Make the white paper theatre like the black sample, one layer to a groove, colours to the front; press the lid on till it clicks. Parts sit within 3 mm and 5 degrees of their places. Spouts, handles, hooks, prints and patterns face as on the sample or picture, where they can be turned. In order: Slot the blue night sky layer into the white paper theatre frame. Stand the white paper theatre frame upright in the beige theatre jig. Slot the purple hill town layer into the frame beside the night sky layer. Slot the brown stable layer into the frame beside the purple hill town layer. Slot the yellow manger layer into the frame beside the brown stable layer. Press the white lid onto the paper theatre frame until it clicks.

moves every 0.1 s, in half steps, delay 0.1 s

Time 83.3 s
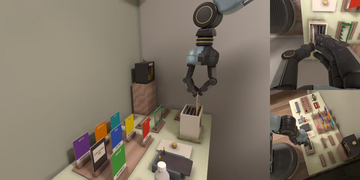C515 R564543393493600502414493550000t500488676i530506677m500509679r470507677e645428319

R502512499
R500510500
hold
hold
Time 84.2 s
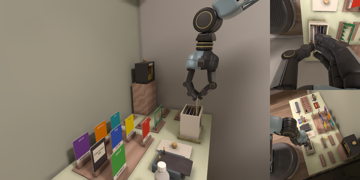C515 R564548393493600502414493550000t500488676i530506677m500509679r470507677e644429320

R502544499r500501500
R502540499t500499500i500502500m500501500r500502500
R502532499t500499500m500501500
R502524499t500497500i500503500m500503500r500504500
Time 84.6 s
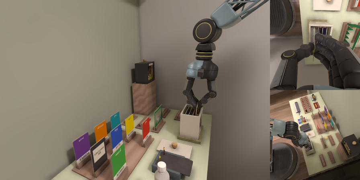C515 R564557393493600502414493550000t500487676i530507678m500510679r470508677e641429323

Rt500494499i500507500m500507499r500506500
R500502500i500507500m500506499
Rr500504501
Rt500499501m500501500
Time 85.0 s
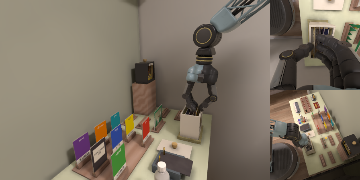C515 R564560393493600502414493550010t500483676i530513677m500515678r470513677e640429324

Rt500500501r500502501
hold
Rt500501500
R498498501
R492486493
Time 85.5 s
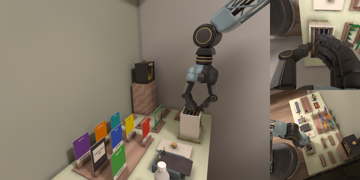C515 R564560393493600502414493550012t500481676i530515678m500516678r470516678e640429324

R480472484t500499500i500502501m500501500r500502500
R457472464t500495500i500506501m500505500r500505500
R437486448499498498500t500492500i500509501m500508500r500508500
R424498439t500489500i500511500m500511500r500511500
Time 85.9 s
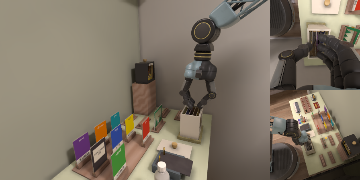C515 R560555390493600502414492550014t500481676i530517678m500517678r470517678e641429323

R422504438501496497500
R425516436501496497500
R427530440499496498500
R440552451499498498500
